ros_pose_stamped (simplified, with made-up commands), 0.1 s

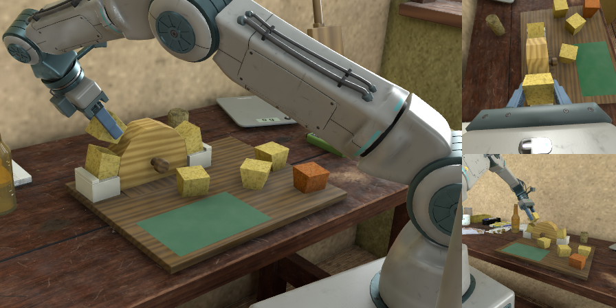R 672 206 149, 10 -57 -82, -99 -16 0, 51. Camera -338 581 569, 77 -50 -40, -52 -85 5
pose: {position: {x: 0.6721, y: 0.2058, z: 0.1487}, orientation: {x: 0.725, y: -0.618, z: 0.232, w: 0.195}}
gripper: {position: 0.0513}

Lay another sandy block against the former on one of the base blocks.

pose: {position: {x: 0.6723, y: 0.2049, z: 0.1465}, orientation: {x: 0.726, y: -0.618, z: 0.231, w: 0.195}}
gripper: {position: 0.0431}
